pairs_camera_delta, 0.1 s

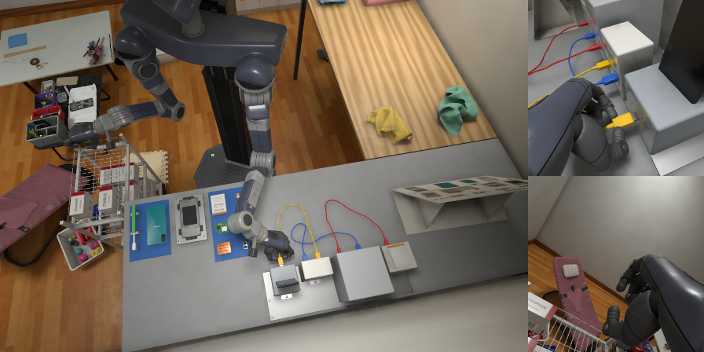R -696 -106 1125, -48 46 75, -85 -4 -52, 11, tips 17 28 106, 17 66 108, 6 43 74, -10 40 66, -22 39 60. L 61 306 1082, 11 78 61, -99 15 -1, 6, tips 18 -32 107, 18 -60 108, 7 -45 62, -10 -43 56, -22 -42 51. Base. Camera 1157, -1 -41 -91

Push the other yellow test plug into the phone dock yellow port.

R: position x=+0 y=+0 z=+0 thumb thumb_x=+0 thumb_y=+0 thumb_z=+0 index index_x=+0 index_y=+0 index_z=+0 middle middle_x=+0 middle_y=+0 middle_z=+0 ring ring_x=+0 ring_y=+0 ring_z=+0 little little_x=+0 little_y=+0 little_z=+0 | L: position x=+0 y=+3 z=-2 rotation rx=-0.1 ry=+0.0 rz=+0.0 grip=-6 thumb thumb_x=+1 thumb_y=-7 thumb_z=-4 index index_x=+2 index_y=+9 index_z=-5 middle middle_x=+0 middle_y=+0 middle_z=+0 ring ring_x=+0 ring_y=-1 ring_z=-1 little little_x=+1 little_y=+1 little_z=+1 | base forward=+0 left=+0 turn_left=+0.0
